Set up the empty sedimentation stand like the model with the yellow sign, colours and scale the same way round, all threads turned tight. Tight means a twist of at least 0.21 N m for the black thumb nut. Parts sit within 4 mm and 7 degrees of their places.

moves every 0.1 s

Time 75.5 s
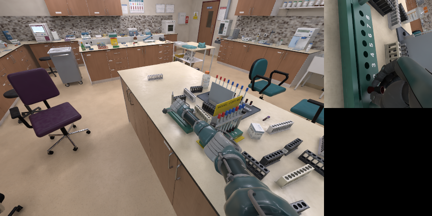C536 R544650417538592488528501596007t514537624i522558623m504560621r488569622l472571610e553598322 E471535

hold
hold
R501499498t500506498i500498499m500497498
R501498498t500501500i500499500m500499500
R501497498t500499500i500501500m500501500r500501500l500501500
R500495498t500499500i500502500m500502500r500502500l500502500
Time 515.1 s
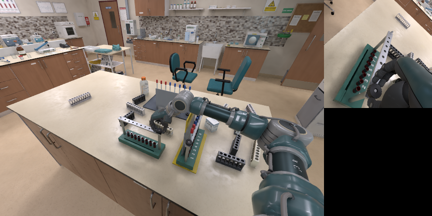C536 R496619367500600500413500548026t515525624i524566626m506566625r490540566l478540559e588574314 E471535

R499499498500501500500t500509501i500494500m500495500
R499499499500502500500t500499500
R499500499500502500500t501504499i499496499m500499499
Rt501509497i499494498m500496498r500500497l501500498
R500500498500502500500t502513496i499493497m500495497
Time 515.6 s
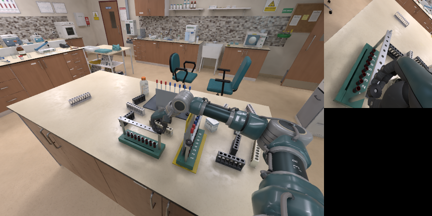C536 R495619367500600500414500551021t515526625i524562626m506562625r490540564l479540558e587574314 E471535

R500499498500509500500i499494498m500496498r500500497l501500497
R499499498500517500500t502514497i499492498m500494499r500500497
R500499498500528500500t502514497l500500498
R500499498500538500500r500500497l500500498
R500500498501543500500m500494498r500500497l500500498e488504508
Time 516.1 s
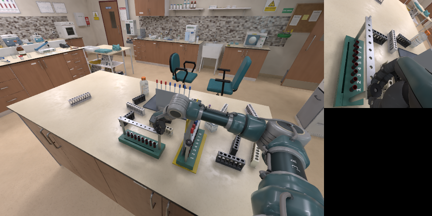C536 R496619367500600499446500584020t514527624i524562626m506562625r490540560l479540555e587575314 E471535

R499500498500544500500
R499500498500544499500r500501497l500501498
R499500498500544499500
R500500497500544499500
R500500497499542500500r500501499l500501498e465510515
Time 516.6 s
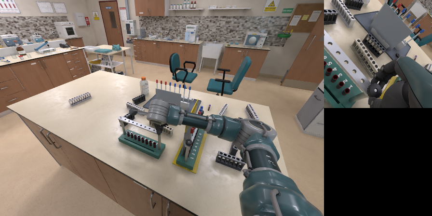C536 R496619367499600500523500597020t514527624i524562626m506562625r490541557l478541552e573581322 E471535

R499500497499528499500
R499500497500511499500
Rt504514496r499501499
hold
hold
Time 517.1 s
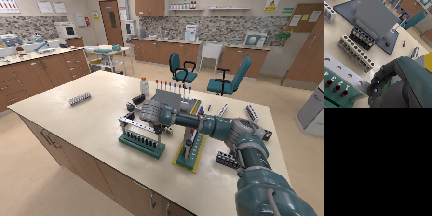C536 R496619367500600501540500592020t515527624i524563626m506562625r490542556l478542551e567583324 E471535

R499500498
Rt501507499i499495499m500497499
Rt500501500i500499500m500499500
R499500499499497500500t500499500i500501500m500501500
R499500499500492500500t500499500i500502500m500502500
R500500498500481500500t500498500i500502500m500503500
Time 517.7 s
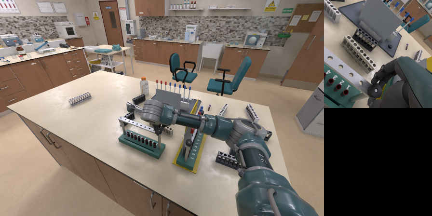C536 R496619367500600500531500595024t515525625i524565626m506564625r490542556l478542551e568582324 E471535

R500500498500466500500t500498500i500503500m500503500
R500499498500455500500t500493500i500509500m500509500r500498502l500499501
R500498498501451500500t500493500i499510499m500510500r500499506l501498505e538482481
R500498498501451501500t500495500i499507499r500499505l500499504
R499498499500451501500l501498504
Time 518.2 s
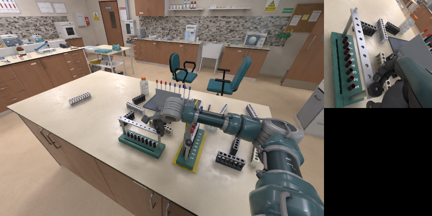C536 R496619366501600500451501587041t515519625i524575625m506575626r490541561l478540555e584575316 E471535

R499498500500453501500r500500502l500499504
R498498501500455501500r500500502l501499504
R498498501500459502500r500500502l500501503
R498498501501474502500t500501500r500500502l501500502
Rr500500502
